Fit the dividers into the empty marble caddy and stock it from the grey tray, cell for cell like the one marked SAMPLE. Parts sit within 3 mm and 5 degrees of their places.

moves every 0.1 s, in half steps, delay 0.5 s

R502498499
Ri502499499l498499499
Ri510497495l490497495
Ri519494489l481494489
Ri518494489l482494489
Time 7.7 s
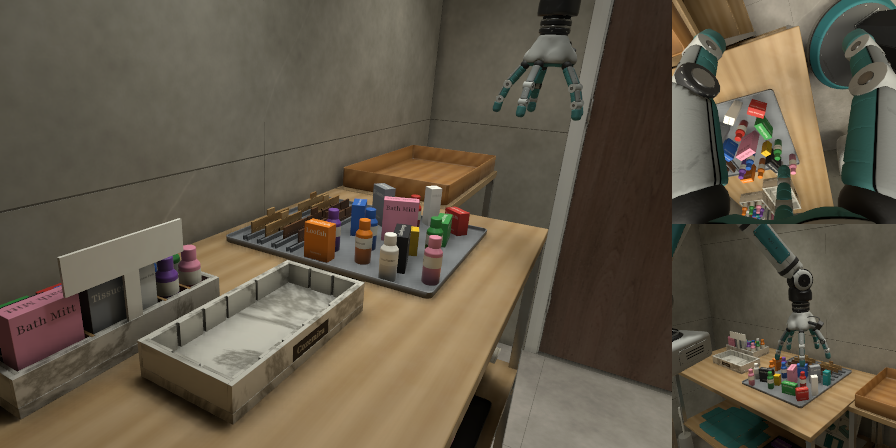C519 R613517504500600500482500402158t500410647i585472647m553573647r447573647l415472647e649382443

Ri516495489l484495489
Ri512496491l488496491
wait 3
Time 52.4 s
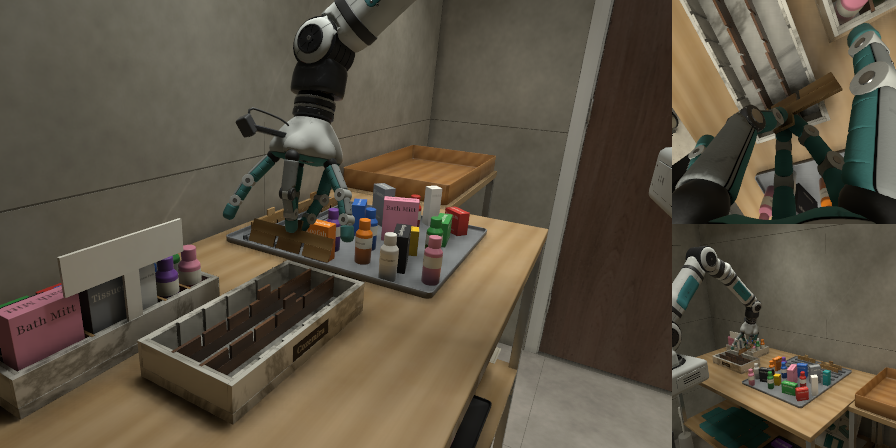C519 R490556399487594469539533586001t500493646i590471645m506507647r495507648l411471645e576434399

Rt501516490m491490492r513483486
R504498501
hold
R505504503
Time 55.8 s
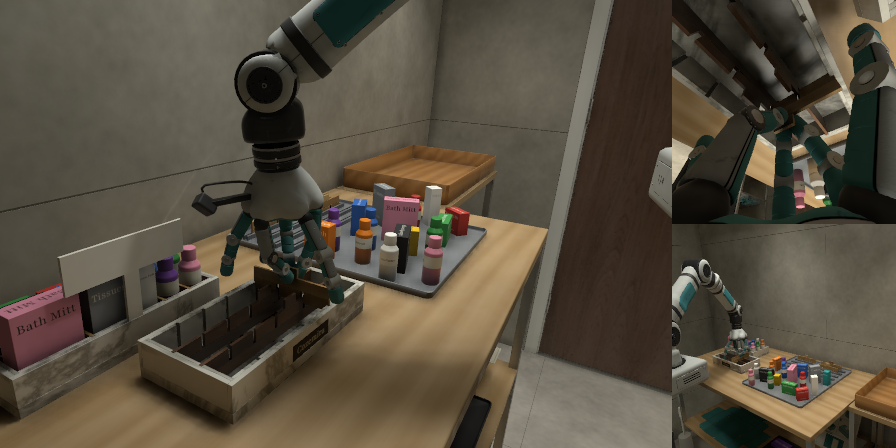C519 R489568392511599506549489586000t500493646i589471645m506507647r495506648l410471645e564445385

R501500502499500498500t502523483
R504500501506500510500t502523483r518473475
R504496499501500502500t502523483
R500498500494500492500t502523483m484482483
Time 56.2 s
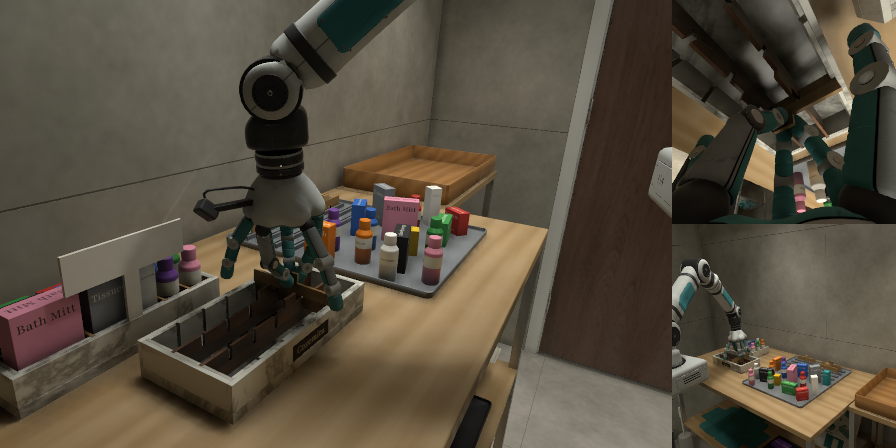C519 R489569392508599509549488586000t500493646i589471645m506507647r495506648l411471645e564445385

R498500500498500500500t502523483
R502500499504500509500t502523483
R504498499501500502500t502523483r517474476
R502498500494500490500t502523483
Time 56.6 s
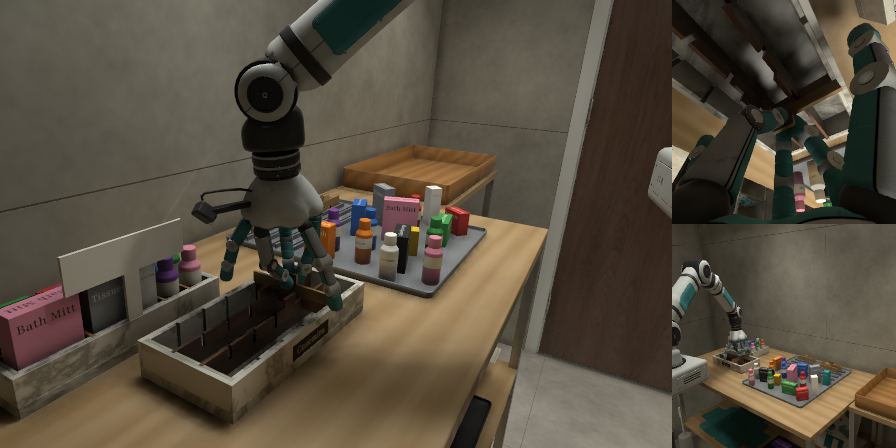C519 R489570392509599509549488586000t500493646i589471645m506507647r495506648l411471645e564445385

R501502502495500495500t502523484r517473476
R501502502501500504500t502523484
Rt501523484
R502498499501500502500t501523483r517473475
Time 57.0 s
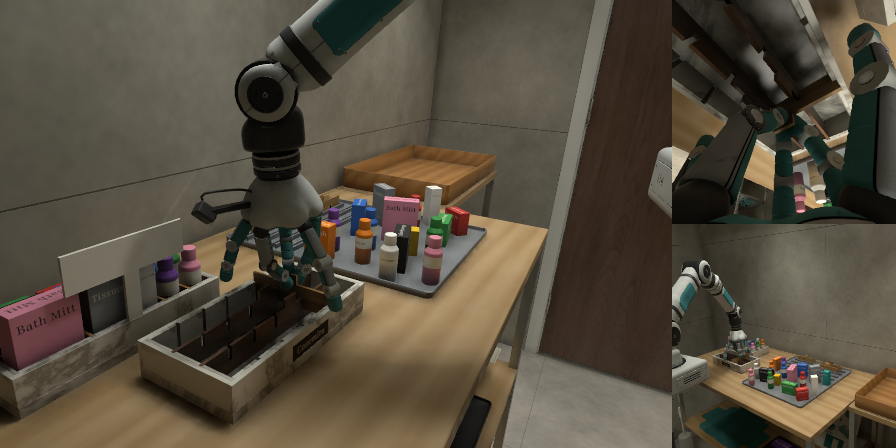C519 R489570392509599508549488586000t500493646i589471645m506507647r495506648l411471645e564446385

Rt501523483
R502498500t501523484r517473476
R504500501t501523484
R504506501497500503500t501523484
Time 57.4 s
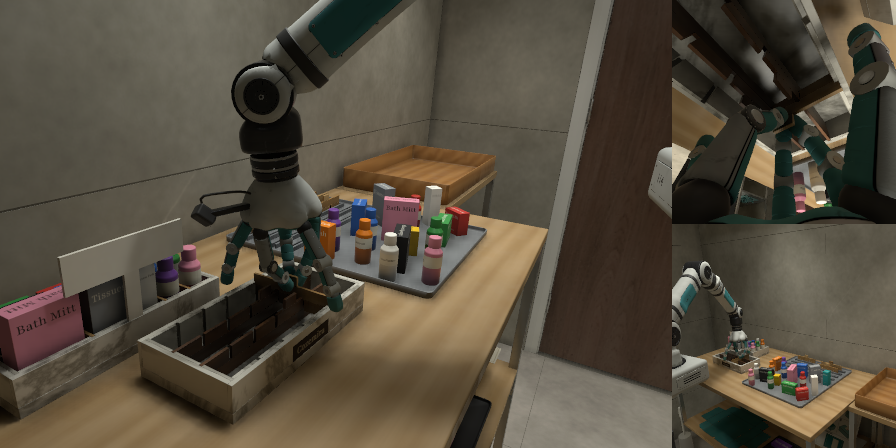C519 R489570392511599507549488586000t500493646i589471645m506507647r495506648l411471645e563446385

R503512503495500505500t501523483r517473475
R503514503t501523484m484483484
R502514500498500501500t501523484r517472475
Rt501523484
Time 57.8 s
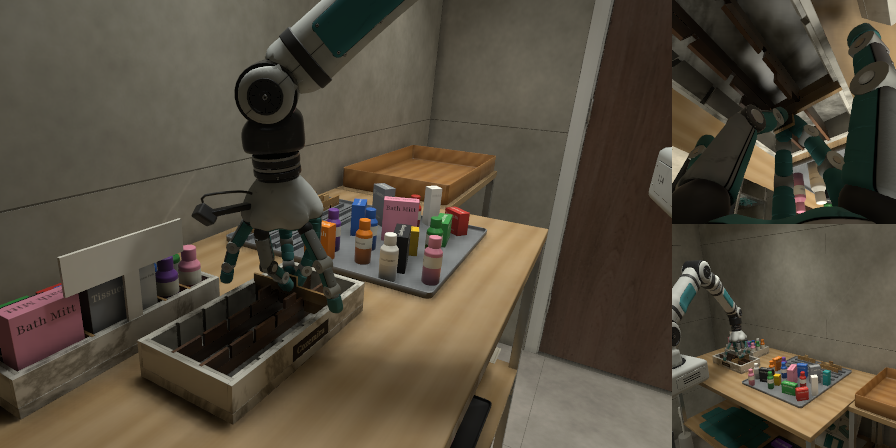C519 R489570392511599507549488586000t500493646i589471645m506507647r495506648l411471645e563446385

R502500500t501523484
Rt501523483
Rt501523484
Rt501508493m497498496r506488491
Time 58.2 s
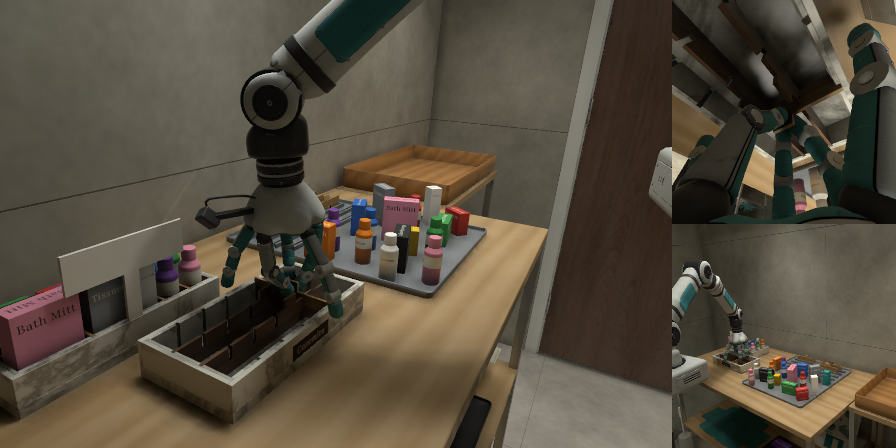C519 R489573392509599505549491587000t500493646i589471645m506507647r495506648l411471645e563447386

Rt500491500m504505501r496505501
hold
Rt500491500m503505501r496505501
Rm501502500r496505501
Rt500499500r498503499
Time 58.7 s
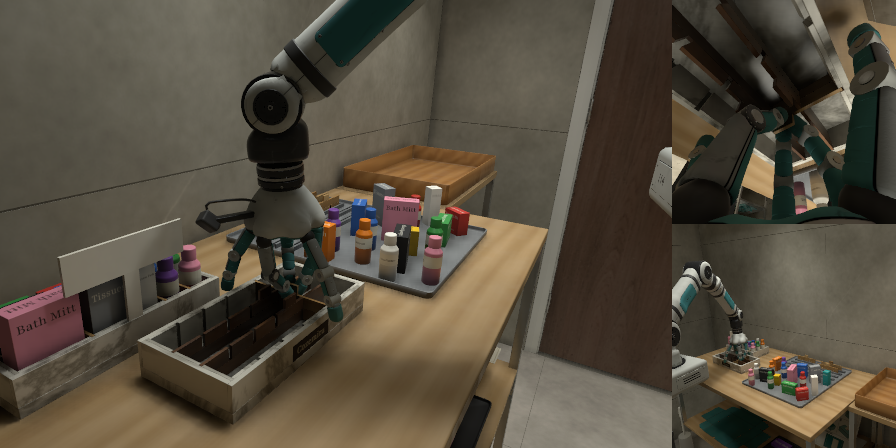C519 R489574392509600505549492587001t500493646i589471645m506507647r495506648l411471645e563447386

Rt500501501r500501499
hold
Rm500501500r501500499
hold
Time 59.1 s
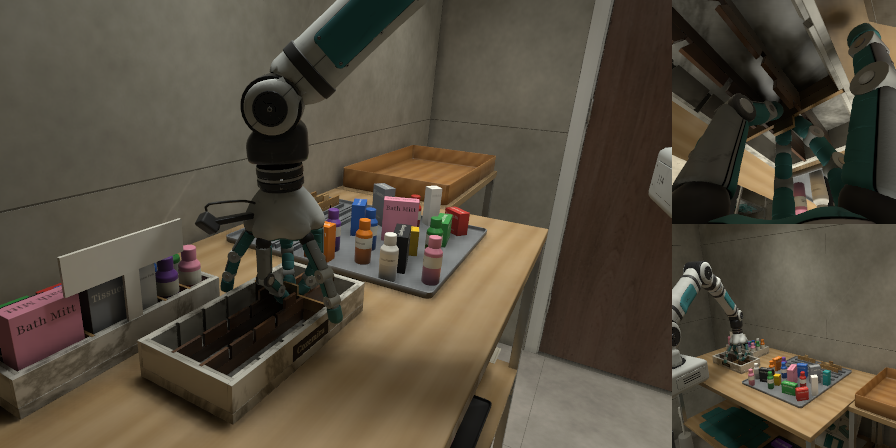C519 R489574392509600505549492587016t500483646i589471645m510512647r491512649l411471645e563447386

hold
R502482500
R502468500
R504458501
R503454505500498500500
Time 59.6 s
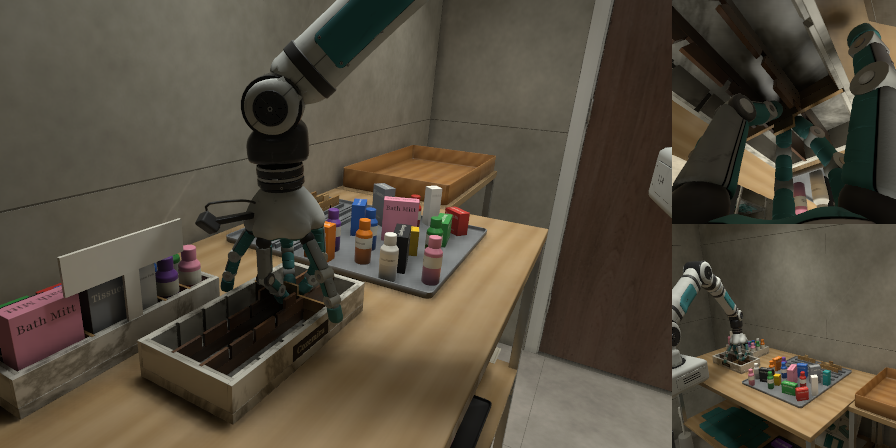C519 R489574392509600505549492587016t500484647i589471645m510513647r491513647l411471645e563447386

R497456528500490502500
R492466556500480502500
R486476589499464504500
R482484613499452506500
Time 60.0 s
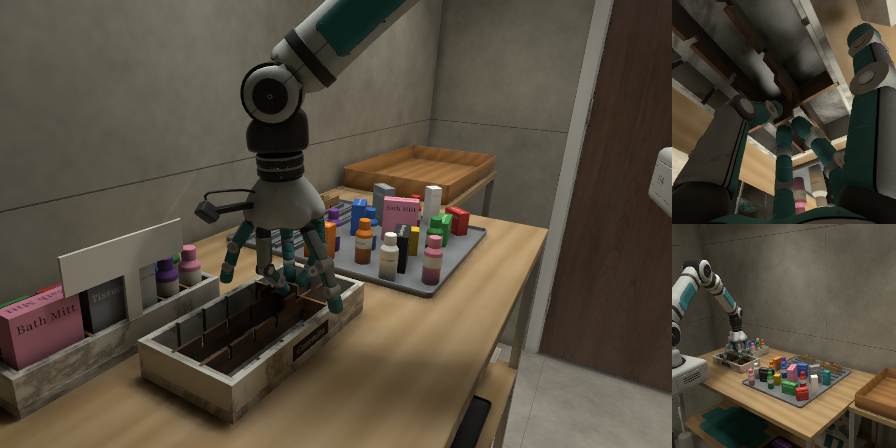C519 R489569392508600505549492587016t500484647i589471645m510513647r491513647l411471645e565444386

R479488625500444506500
R478488626502438507500
R478488626504434507500
R478488626504434507500
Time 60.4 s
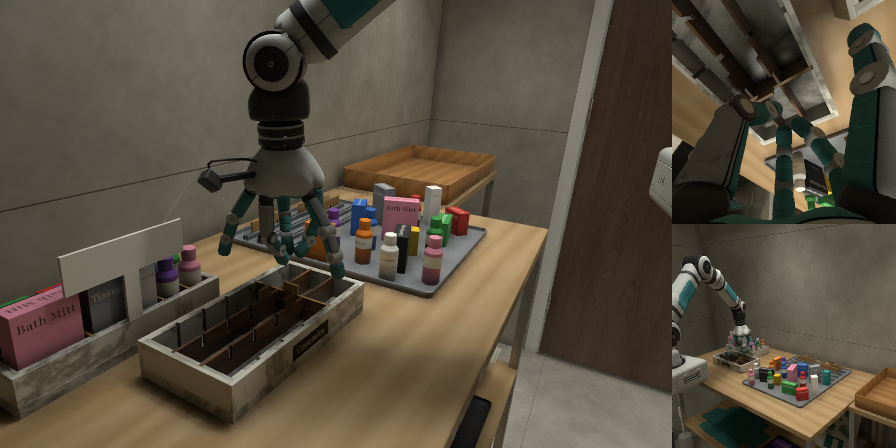C519 R487561403506600505535493593016t500484647i589471645m510513647r491513647l411471645e567442391

R478488628506432508500
R479490629508432508500
R480488627509434506500
R479490625511438505500
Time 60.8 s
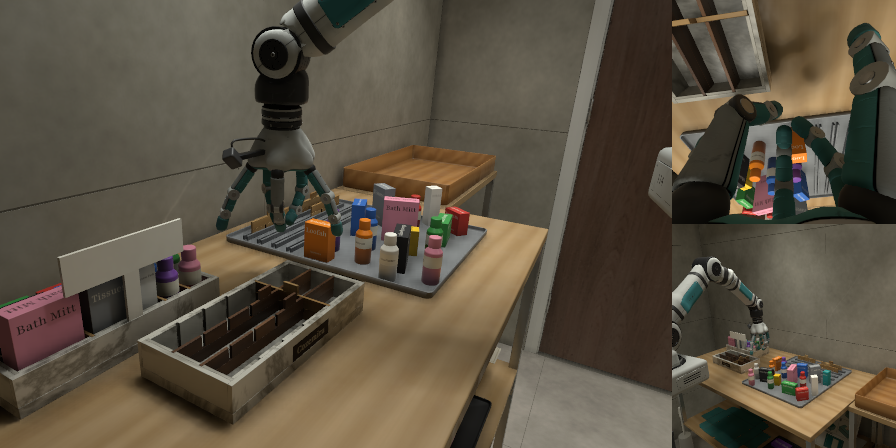C519 R481559430498600507490493599016t500484647i589471645m510513647r491513647l411471645e567445402

R478500620511444505500
R480514611511450505500
R486532587509460504500
R491546560505474503500
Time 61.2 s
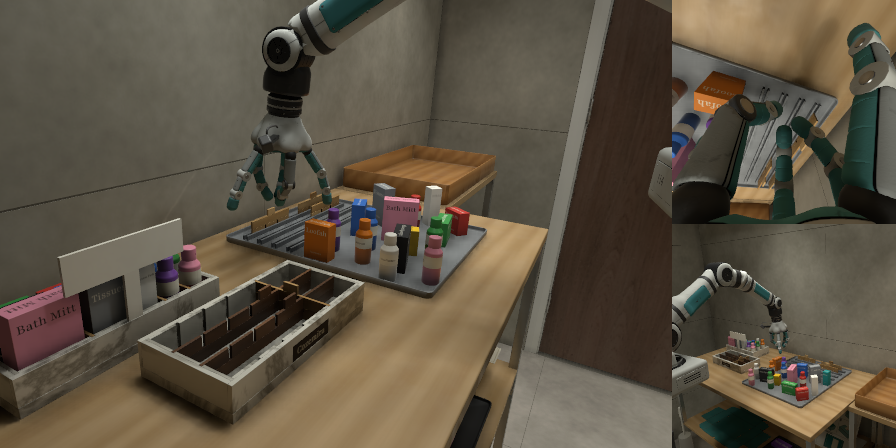C519 R475557459489599508444487582016t500484647i589471645m510513647r491513647l411471645e567452415

R496546530503486503500
R499538510
R501520502
hold
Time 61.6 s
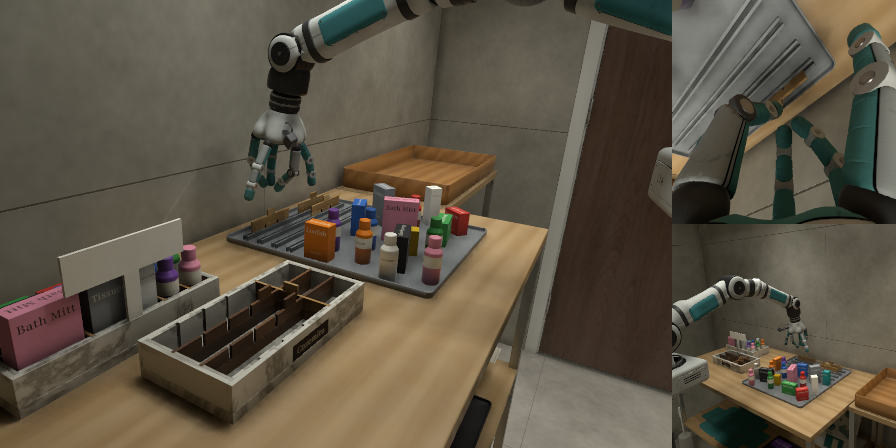C519 R471560482483598510418481554016t500484647i589471645m510513647r491513647l411471645e565468426

hold
hold
Rl506502502
Rl514505505
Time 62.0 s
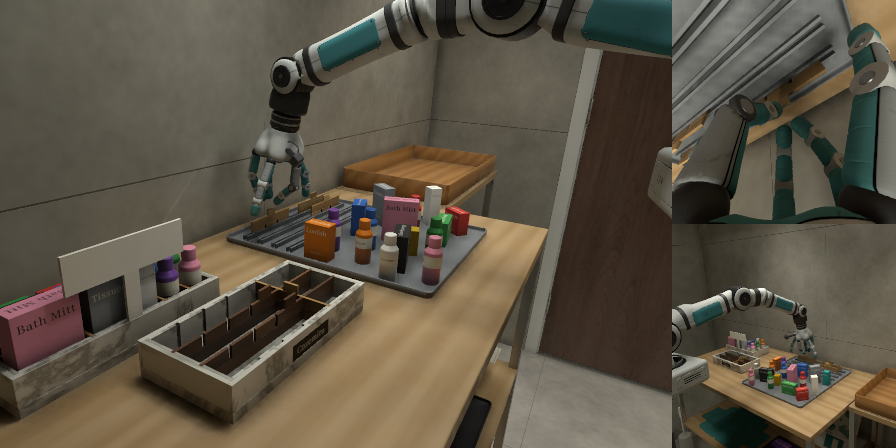C519 R470569487482598510415479549016t500484647i589471645m510513647r491513647l411471645e564476429

Rl514505505
Rl515505504
Rl515505503
Rl515505502
Rl513504501
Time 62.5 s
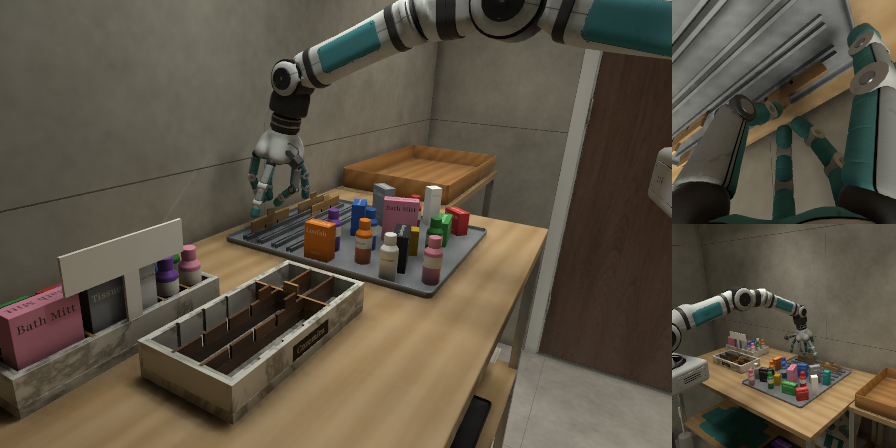C519 R470569487482598510415479549016t500484647i589471645m510513647r491513647l417473647e564476429

Rl510503500
Rl508502499
Rl506502499
Rl506502499
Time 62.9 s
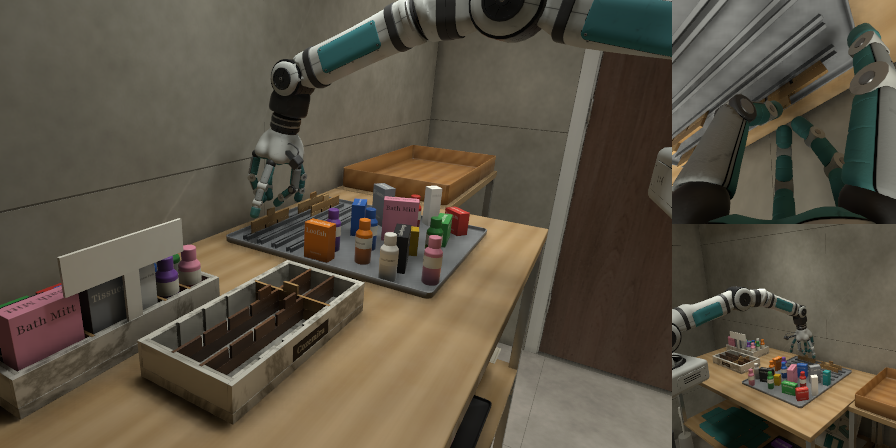C519 R470568487482598510415479549016t500484647i589471645m510513647r491513647l435479651e564476429

Rl506502499
R502500499l505502498
R500514498l504502498
R500528500l504501498
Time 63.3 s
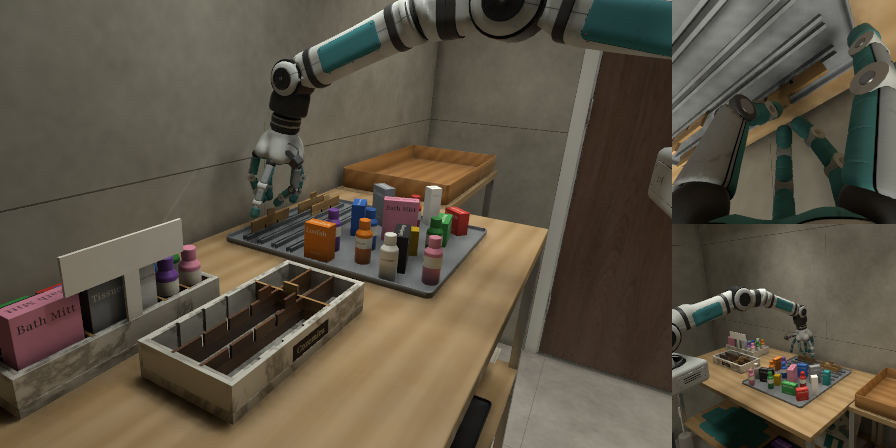C519 R470568487482598510415479549016t500484647i589471645m510513647r491513647l446482651e564476429

R502534500l504501498
R502528499
R502514499
hold
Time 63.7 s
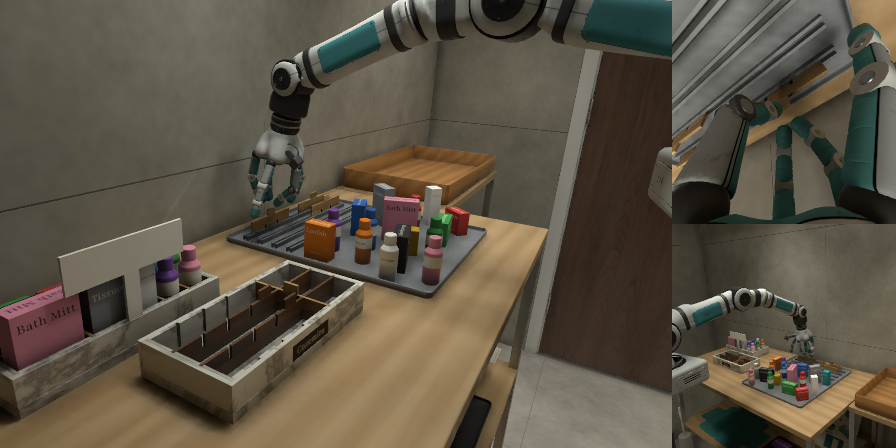C519 R470570486481598510415479549016t500484647i589471645m510513647r491513647l453485649e564477429

hold
hold
Rt500510499m496495500r504495500
hold
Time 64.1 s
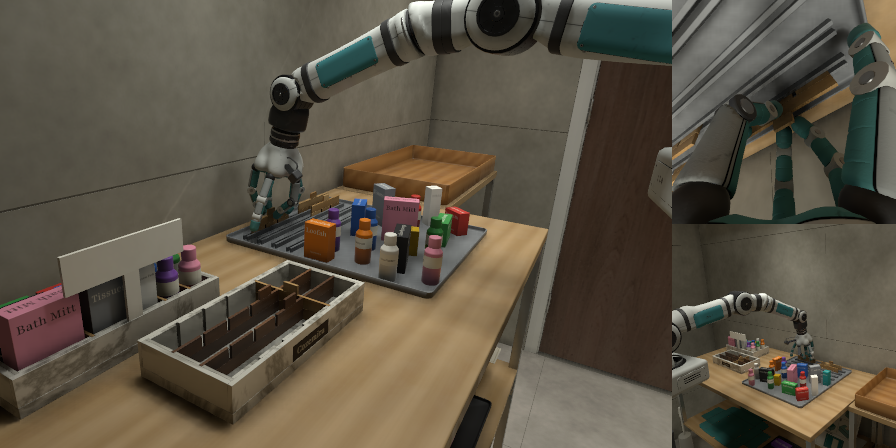C519 R469576486482598510415479549016t500484647i589471645m510513647r491513647l457486647e563481429

Rm496494499r504494499
Rm496495498r503495498
Rt500504498r505493496
Rt500507497m495494496r507491494
Rt500509496m496495497r508490493
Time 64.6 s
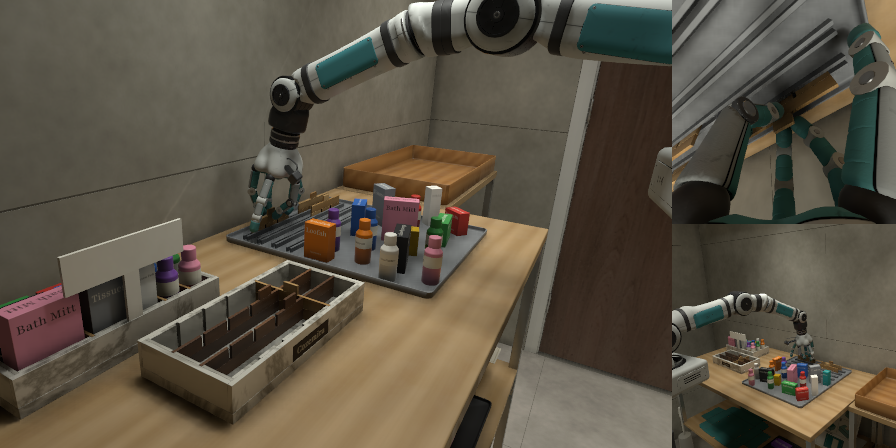C519 R469576487482598510415479549007t500491646i589471645m508510648r493510648l457486647e563481429

Rt500510495r509490492
Rt500510494m493493495r509490492
Rt500510493m490491493
hold
